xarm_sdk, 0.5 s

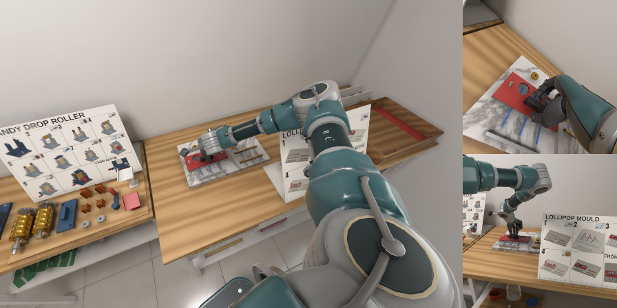R 595 -235 65, 2 -2 -100, 98 -19 2, 36, tips 15 21 125, 23 73 125, 6 72 125, -10 40 66, -21 39 60. Base. Head -34 51. Camera 118 -47 700, 52 -35 -78, -56 -83 0
arm.set_servo_cartesian([595.2, -234.7, 64.8, 178.7, 0.6, 79.1])
arm.set_gripper_position(320)
arm.move_thumb(14.7, 21.2, 124.5)
arm.move_index(23.4, 72.5, 125.1)
arm.move_middle(6.4, 72.2, 125.4)
arm.move_ring(-10.2, 40.2, 65.7)
arm.move_little(-21.1, 39.3, 59.8)
base.move(0.0, 0.0, 0.0)
head.move(-34.1, 50.9)

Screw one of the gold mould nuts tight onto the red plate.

arm.set_servo_cartesian([666.0, -227.8, 80.8, 179.9, 0.8, 92.8])
arm.set_gripper_position(336)
arm.move_thumb(14.8, 20.1, 124.5)
arm.move_index(23.4, 73.3, 125.1)
arm.move_middle(6.4, 73.0, 125.3)
arm.move_little(-21.5, 39.3, 59.1)
